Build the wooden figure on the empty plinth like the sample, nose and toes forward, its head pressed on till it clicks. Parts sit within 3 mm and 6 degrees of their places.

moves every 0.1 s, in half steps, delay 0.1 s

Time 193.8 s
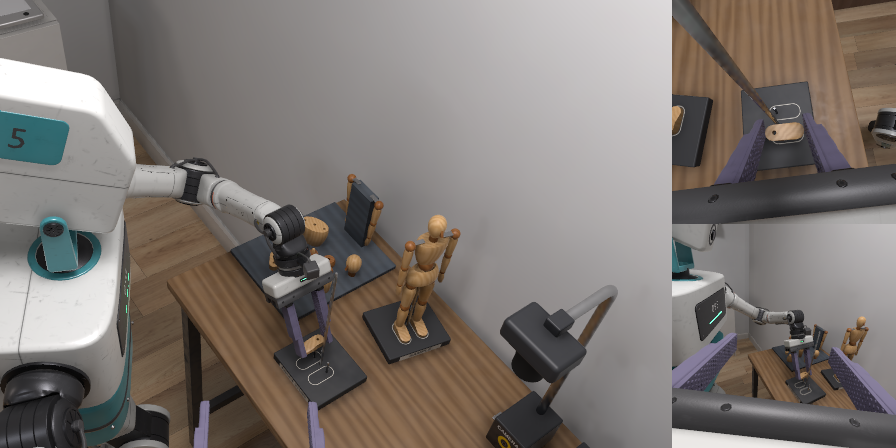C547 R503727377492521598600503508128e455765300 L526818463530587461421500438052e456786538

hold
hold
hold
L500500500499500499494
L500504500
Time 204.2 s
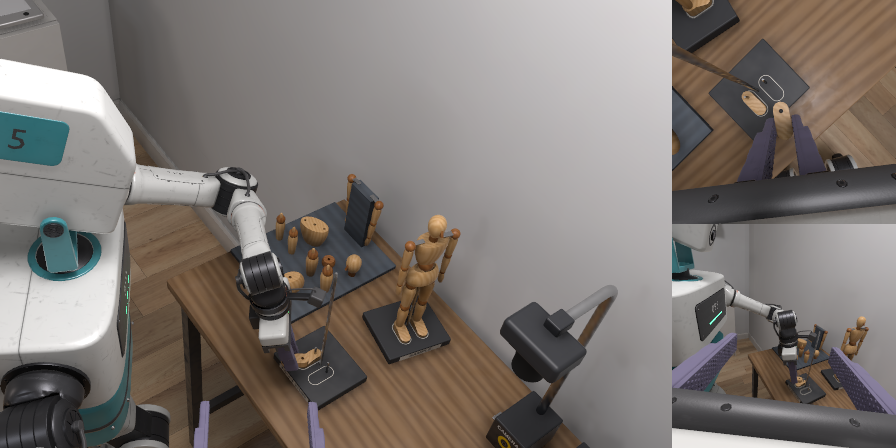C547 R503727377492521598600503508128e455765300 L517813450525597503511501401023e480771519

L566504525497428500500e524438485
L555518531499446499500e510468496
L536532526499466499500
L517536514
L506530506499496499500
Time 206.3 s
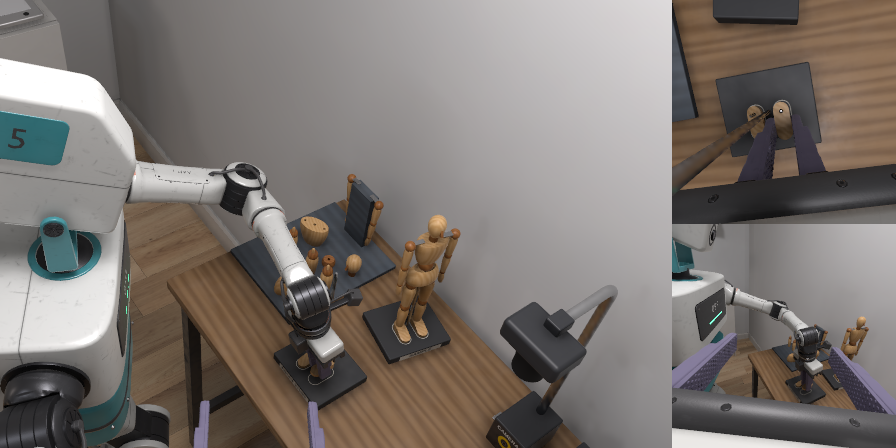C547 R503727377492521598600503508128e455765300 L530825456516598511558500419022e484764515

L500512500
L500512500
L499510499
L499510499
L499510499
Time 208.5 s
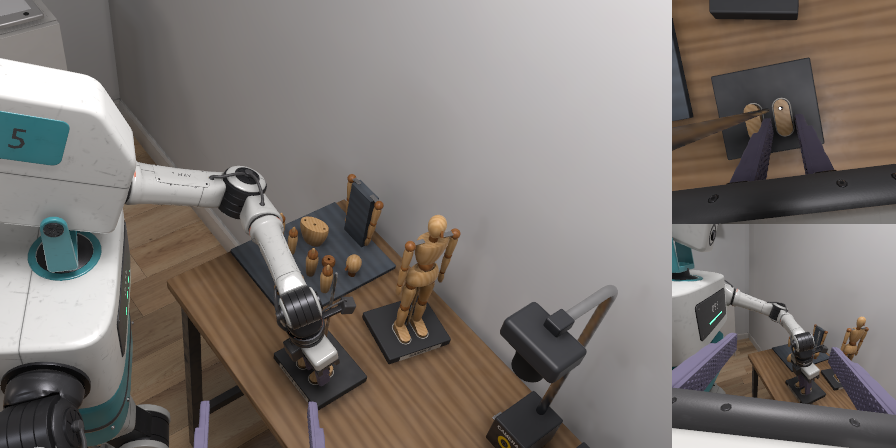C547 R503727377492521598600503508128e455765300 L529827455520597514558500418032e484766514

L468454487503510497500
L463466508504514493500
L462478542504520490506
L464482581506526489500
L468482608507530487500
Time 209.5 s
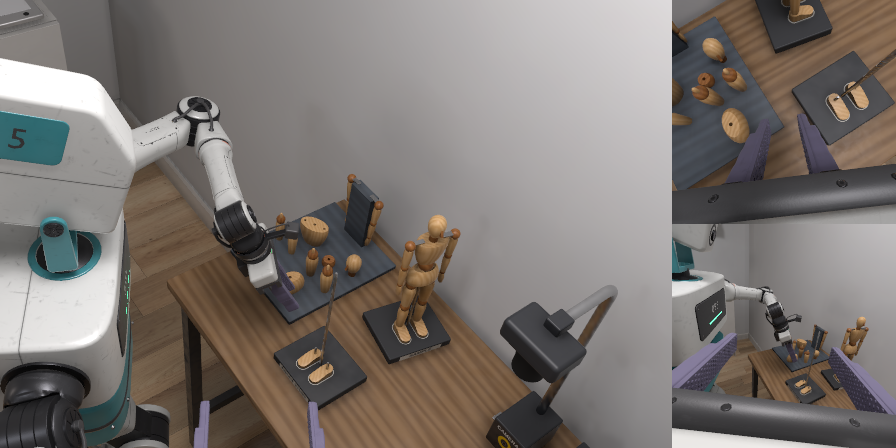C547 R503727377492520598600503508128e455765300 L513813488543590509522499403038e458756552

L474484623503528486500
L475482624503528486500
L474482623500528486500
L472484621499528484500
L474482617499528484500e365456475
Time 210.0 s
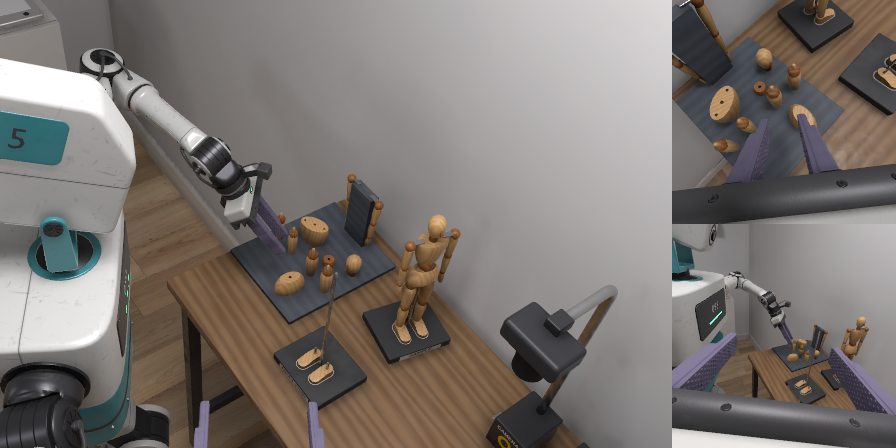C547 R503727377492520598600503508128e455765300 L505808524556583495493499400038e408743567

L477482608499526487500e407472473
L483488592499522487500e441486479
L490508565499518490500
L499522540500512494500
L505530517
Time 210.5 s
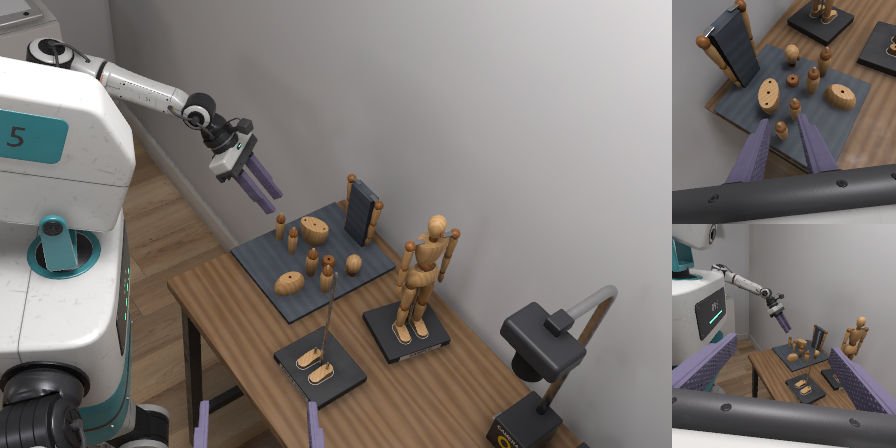C547 R503727377492521598600503508128e455765300 L500807548563576482473499404038e385736561

L507526502
L504514499
L501504499
hold
hold
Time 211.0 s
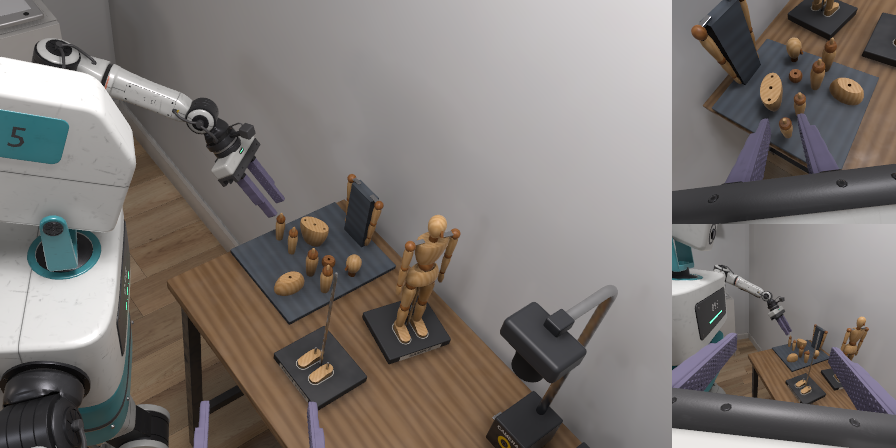C547 R503727377492521598600503508128e455765300 L502811549563576482472500404038e388737562

L506518497500500500497
L513538496
L517554495
L517558495
L514548495501500499497
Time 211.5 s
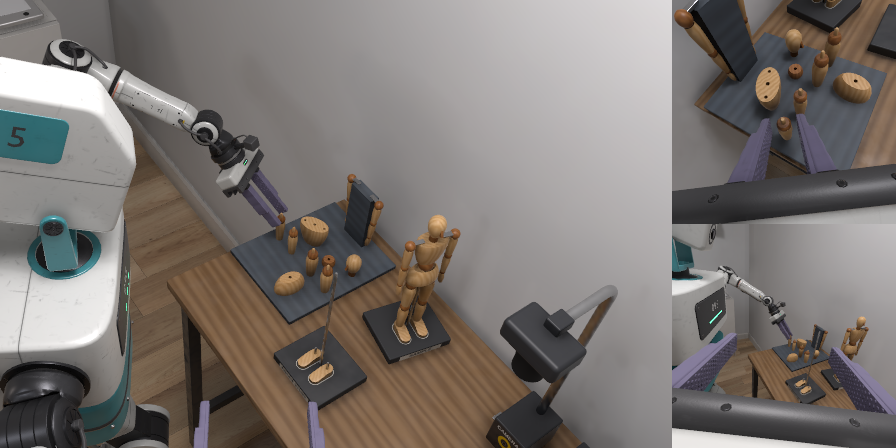C547 R503727377492521598600503508128e455765300 L504820548563576481472500404035e392738564

L510532499
L504516499500500500497
hold
hold
L500500500500500500497
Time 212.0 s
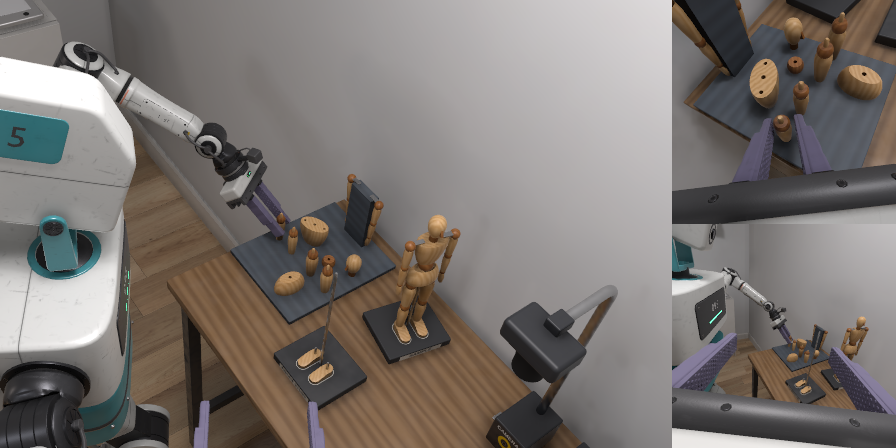C547 R503727377492521598600503508128e455765300 L506826548563575482472500404029e397740565

hold
L501500501500500500497
hold
L500500500500500500497
hold
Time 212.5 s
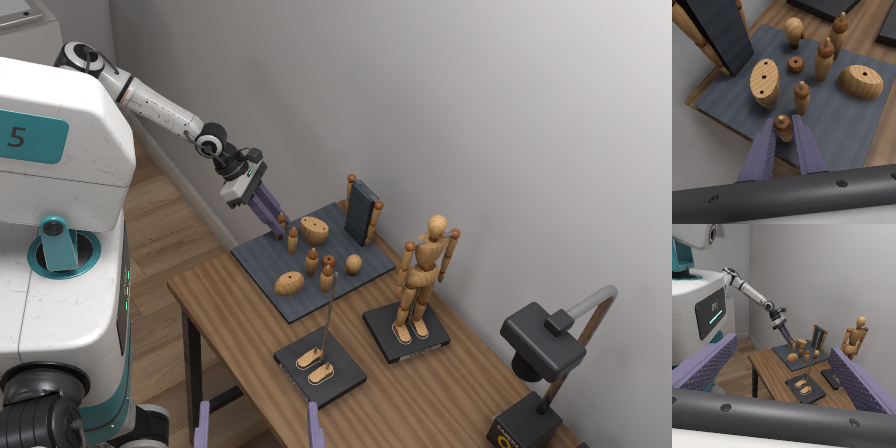C547 R503727377492521598600503508128e455765300 L506826548563575482472500404023e397740565

L500496500
L500482500500500500497
L500466500
L500462500
L500468500
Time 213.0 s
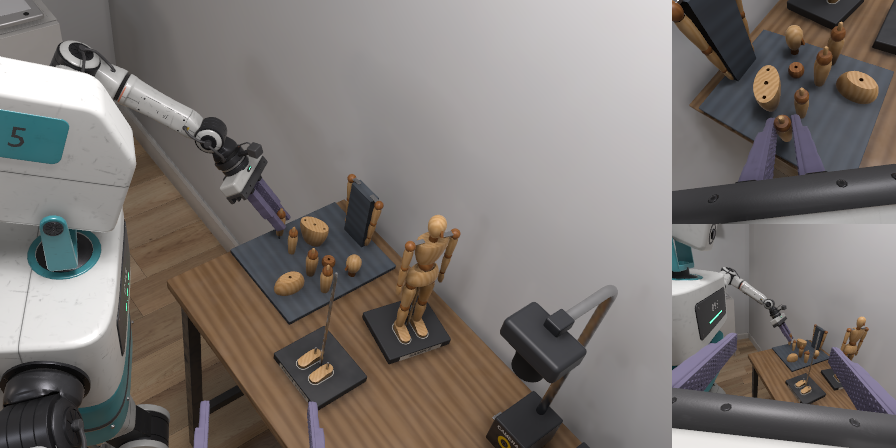C547 R503727377492521598600503508128e455765300 L506821548563575482472500404021e396739565

L500482500
hold
hold
hold
L500480497
L503456492500502500500
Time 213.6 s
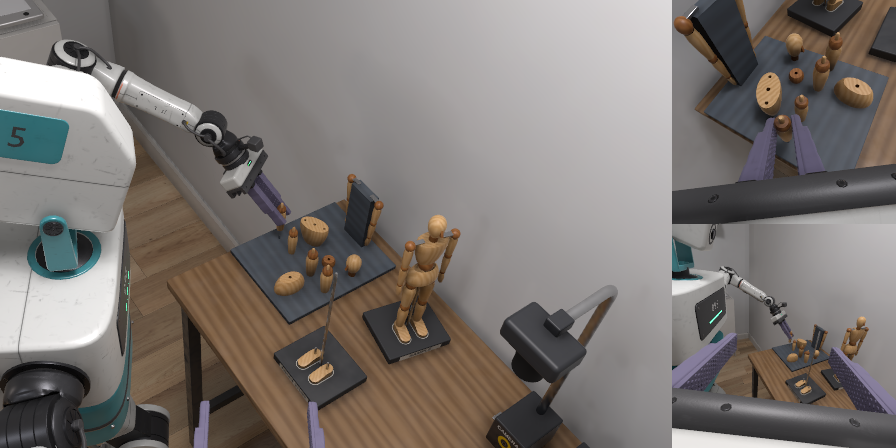C547 R503727377492521598600503508128e455765300 L506818548563575482472500404021e394739564

L511434468500506500500
L518420444500508500500e501508501
L524410427500510500500
L527404418500512500500
L529408411499514499500
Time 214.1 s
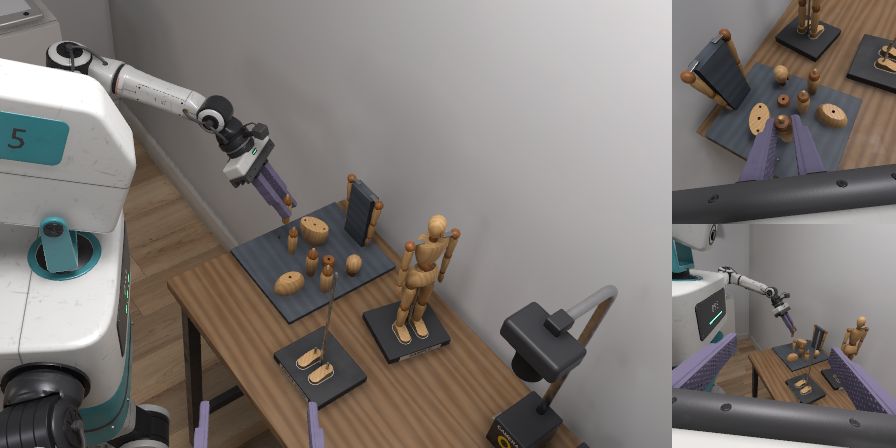C547 R503727377492521598600503508128e455765300 L509802539562575479468500405021e394739564

L530414404499514499500
L532420400500514500500
L533426396500516500500
L536430393499516499500
Re500500500 L536432393499516499500e615490489
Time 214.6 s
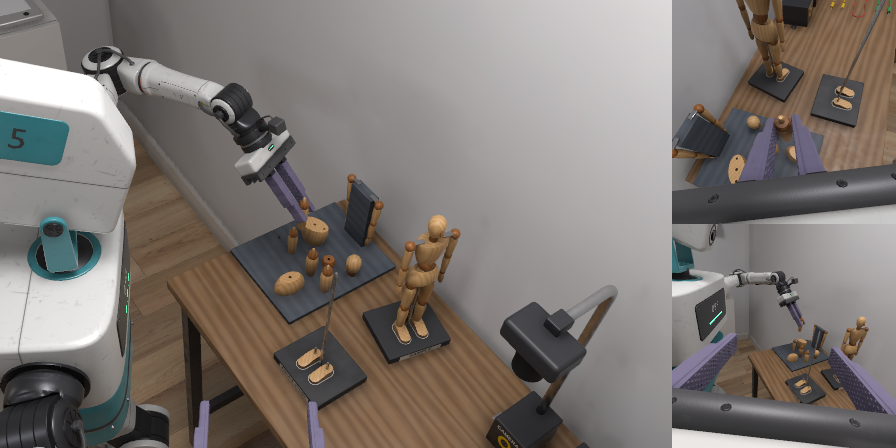C547 R503727377492521598600503508128e455765300 L518776511559575470454500411021e415742567

L535430392499516499500
L535430392500516500500
L533432393499516501500
L533432393499514499500
L532434397499514499500e592458442
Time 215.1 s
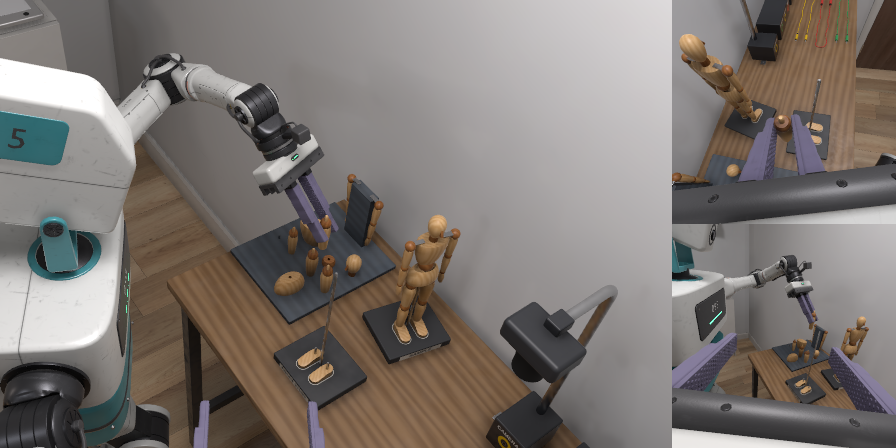C547 R503727377492521597600503508128e455765300 L526759484554575463443500418021e447737560

L530444404499514499500
L524474424499512499500
L517510445499508499500
L510548470499504499500
L506580486499502499500
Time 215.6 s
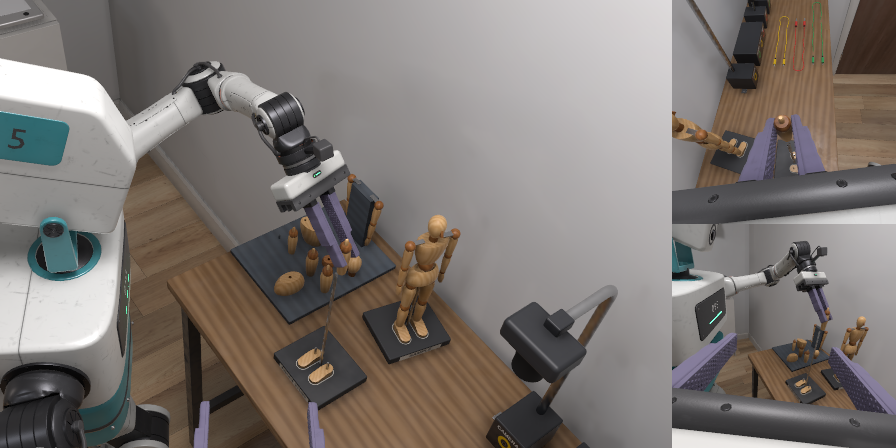C547 R503727377492521598600503508128e455765300 L534748459549575456433500426021e466730546

L501596496
L500600500
L500600500
L500600500
L500600500e486540511
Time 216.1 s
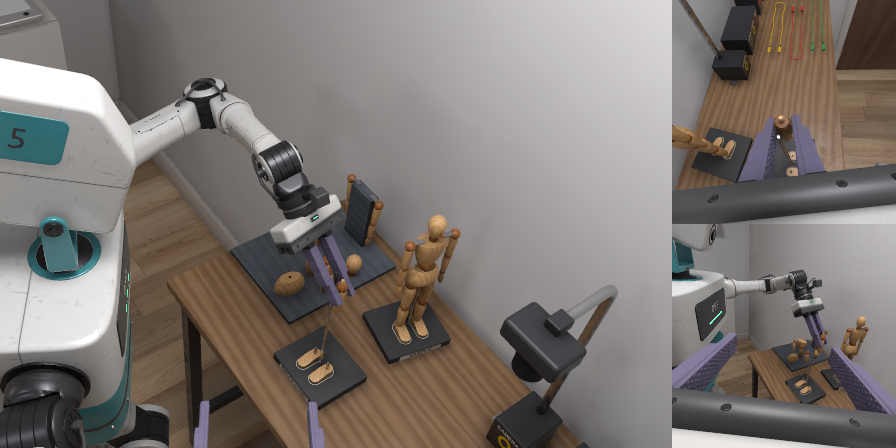C547 R503727377492521598600503508128e455765300 L535770457549575455433500426021e464742549

L499600501e487538507
L500600503e490542501
L500598500e492544500
L500588500e493538498
L500574500
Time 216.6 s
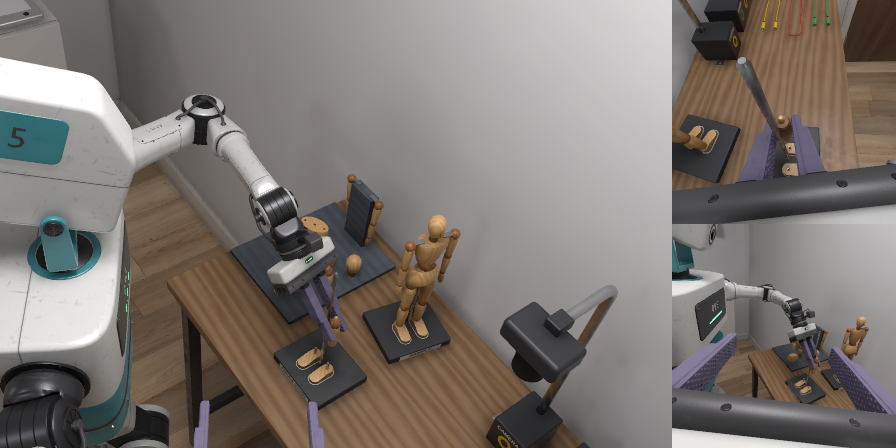C547 R503727377492521598600503508128e455765300 L535800457549575455432500426021e461754550

L500552500
L500534500
L500516500
hold
L500500500
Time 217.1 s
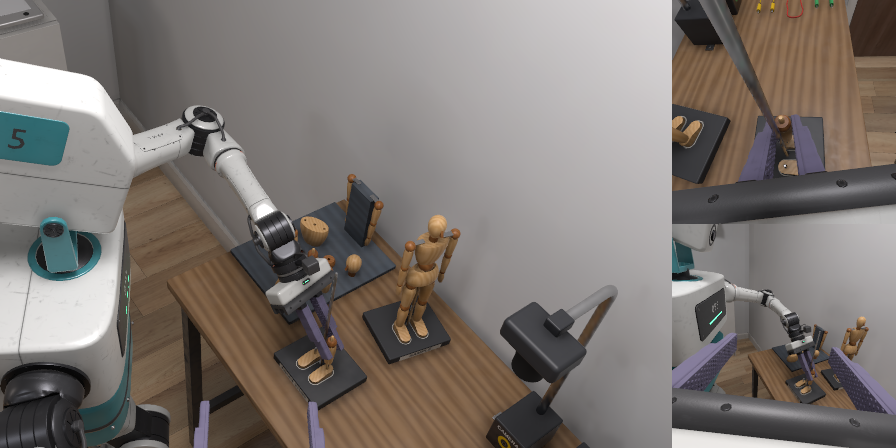C547 R503727377492521598600503508128e455765300 L535813457549575455432500426021e460760549

hold
L500500500500500500494
L501502501
L501506501
L500508500
L500506500
L500506500
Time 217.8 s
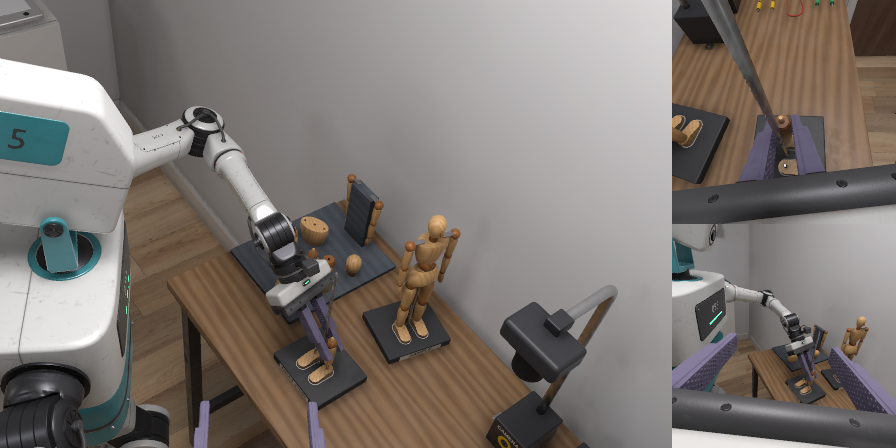C547 R503727377492521598600503508128e455765300 L535814457549575455432500426021e460760549

L500508500
L500508500
L500510500
L500510500
L500510500
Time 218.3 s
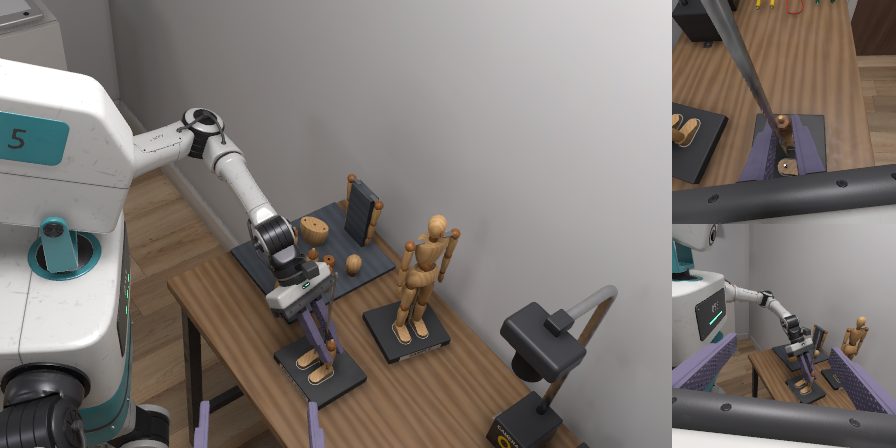C547 R503727377492521598600503508128e455765300 L535816457549575455432500426021e460761549

L500510500
L500510500
L500510500
L500508500
L500506500
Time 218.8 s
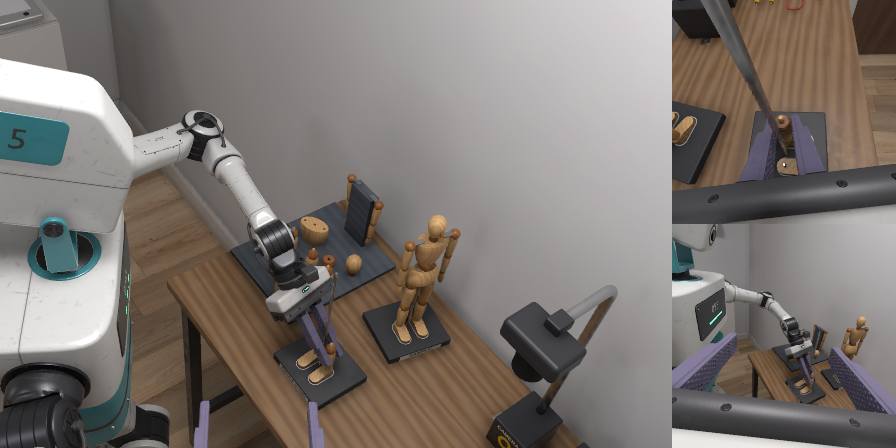C547 R503727377492521598600503508128e455765300 L535819457549575455432500426021e459763549

hold
hold
hold
L500500500500500500514
hold
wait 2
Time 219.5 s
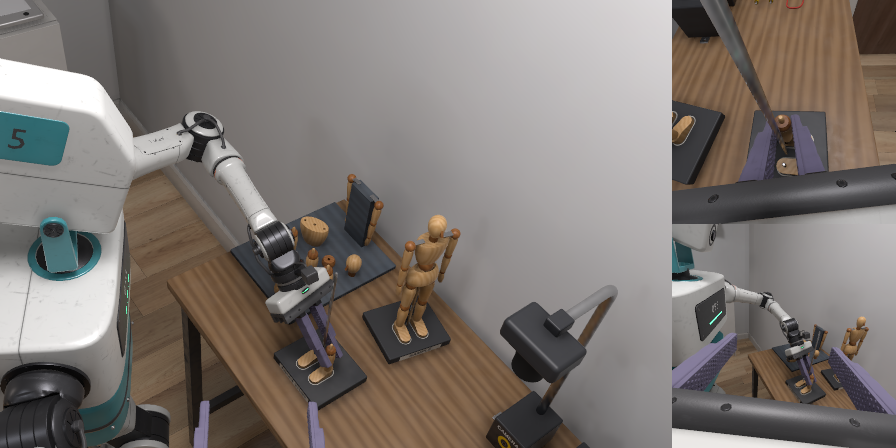C547 R503727377492521598600503508128e455765300 L535820457549575455432500426021e459763549

hold
hold
L494492506
L486480514
L478468524
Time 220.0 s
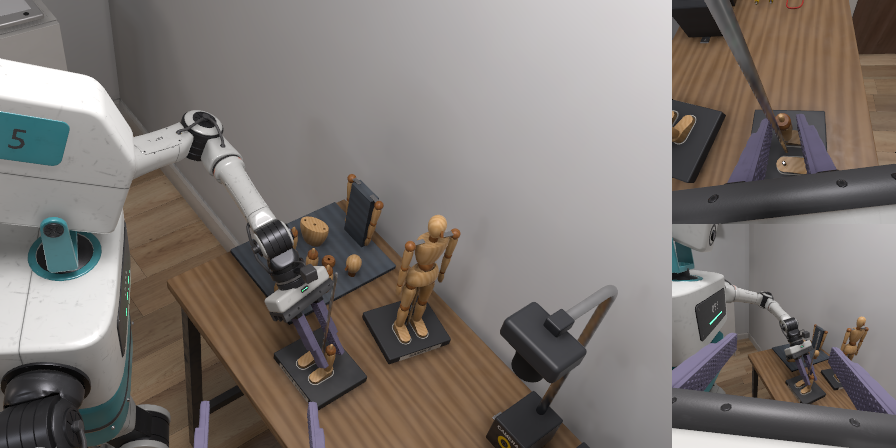C547 R503727377492521598600503508128e455765300 L534819458549575455433500426035e459763549

L475462532501496501500
L475464552501488501509
L477476580503476503500e446474536
L480484603503466506500e437468538
L479486617504462507500
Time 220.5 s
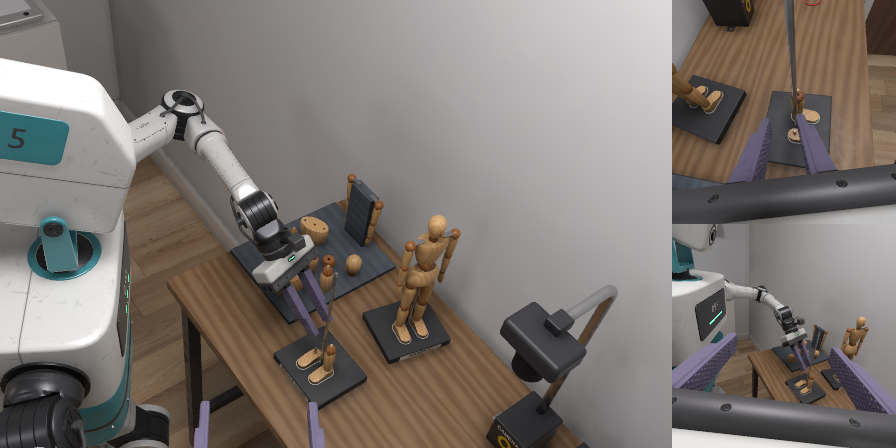C547 R503727377492521598600503508128e455765300 L528810473553576463443500418038e449757557

L478486624504460507500
L476484625504458507500
L475486624503458509500
L475486621503458509500
L477488608501464507500
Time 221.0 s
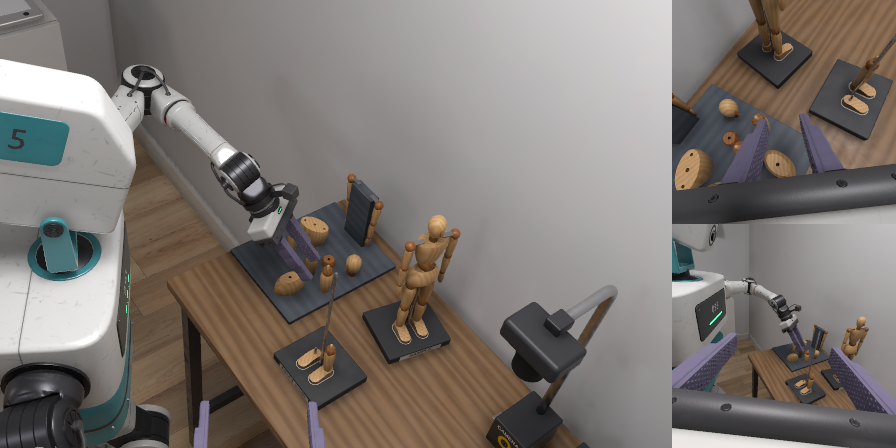C547 R503727377492521598600503508128e455765300 L522806503558580484474500403044e429750565

L481490585501472504500
L492502558501480504500
L504522530
L510532510501496501500
L510530502
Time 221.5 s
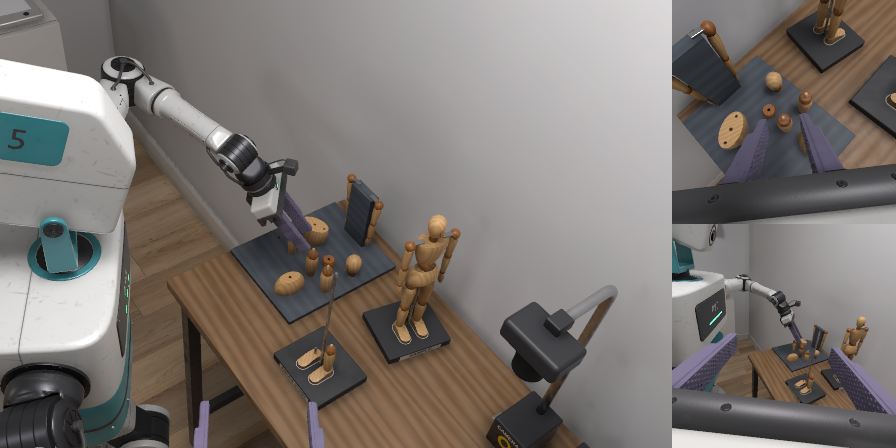C547 R503727377492521598600503508128e455765300 L519808524556583498497500400044e419747567

L507522499
hold
hold
hold
L506518500500500500497
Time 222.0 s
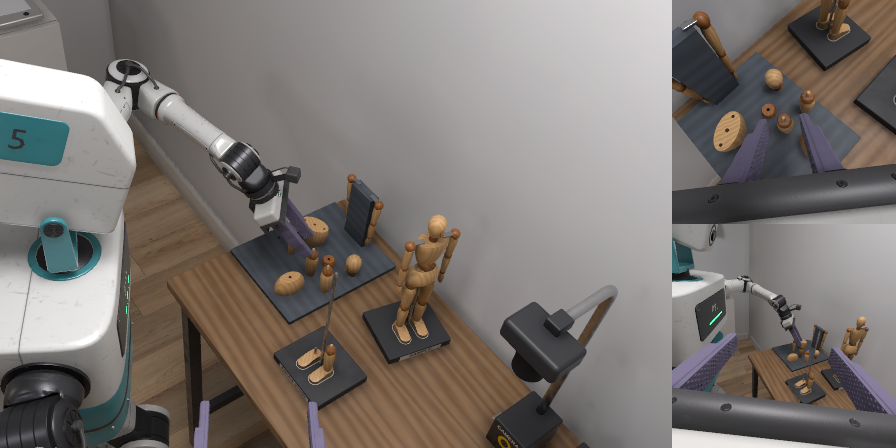C547 R503727377492521598600503508128e455765300 L520811523556583499498500400044e421748566

L511538500
L516552499e520508498
L517556500500500500497e521512496
L517546500
L511534500500500500497
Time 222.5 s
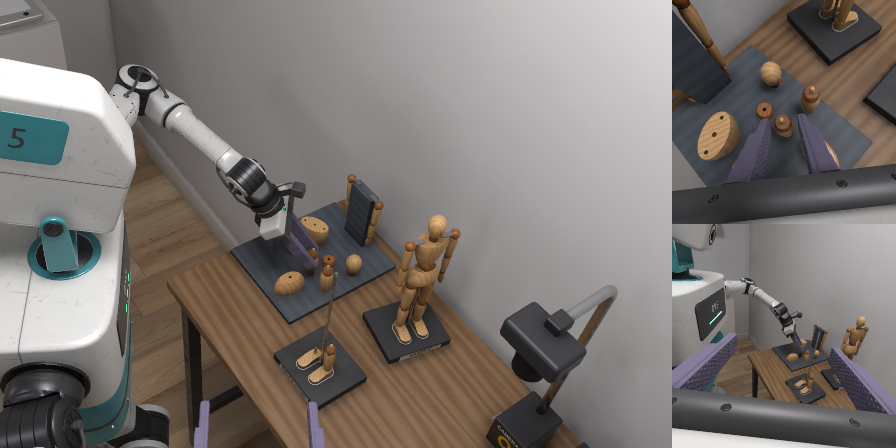C547 R503727377492521598600503508128e455765300 L524823524556583499497500400038e425751566

L506516500
hold
hold
L500500500500500500497
hold
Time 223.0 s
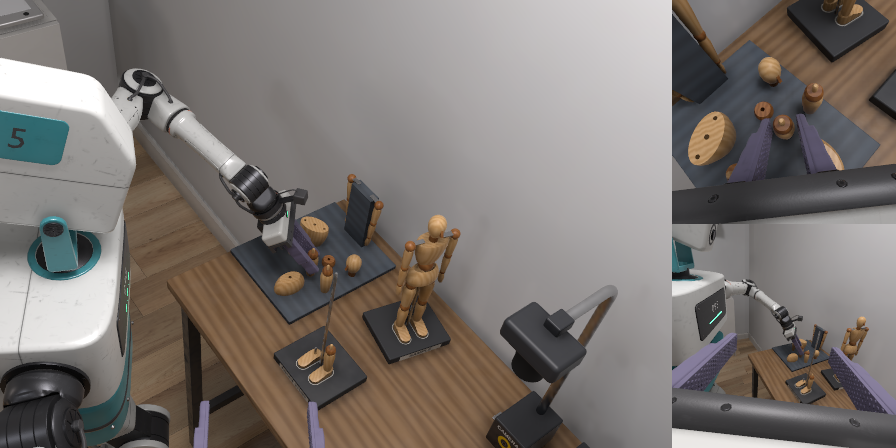C547 R503727377492521598600503508128e455765300 L525826524556583498497500400032e427753565

L500500500500500500497
hold
L499500499500500500497
hold
L500500500500500500497
